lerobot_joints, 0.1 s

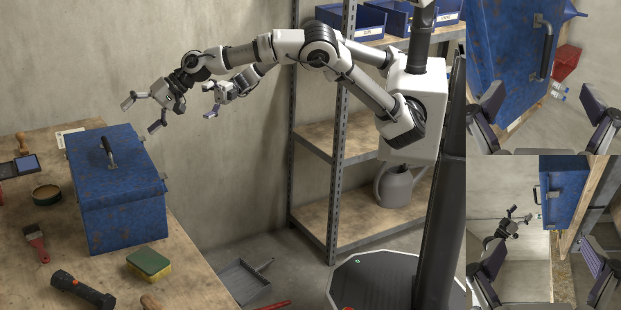R joints 119 -21 68 121 -70 -43, 715 145 149, 29 96 1, 0 0 -100, 96. L joints 144 23 67 -59 -31 151, 752 551 254, 67 44 -60, 41 47 79, 96. Torso joints 569. Camera 100 1670 816, 29 -84 -47, -95 -31 -3
{"right_j1.pos": 119.2, "right_j2.pos": -20.6, "right_j3.pos": 67.5, "right_j4.pos": 121.0, "right_j5.pos": -69.8, "right_j6.pos": -43.0, "right_grip.pos": 100, "left_j1.pos": 143.9, "left_j2.pos": 23.1, "left_j3.pos": 67.4, "left_j4.pos": -59.2, "left_j5.pos": -30.7, "left_j6.pos": 150.7, "left_grip.pos": 100, "t1.pos": 569.2}

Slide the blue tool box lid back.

{"right_j1.pos": 119.0, "right_j2.pos": -20.6, "right_j3.pos": 67.4, "right_j4.pos": 121.0, "right_j5.pos": -69.6, "right_j6.pos": -42.9, "right_grip.pos": 100, "left_j1.pos": 145.9, "left_j2.pos": 22.8, "left_j3.pos": 69.9, "left_j4.pos": -60.0, "left_j5.pos": -31.6, "left_j6.pos": 151.8, "left_grip.pos": 100, "t1.pos": 569.1}
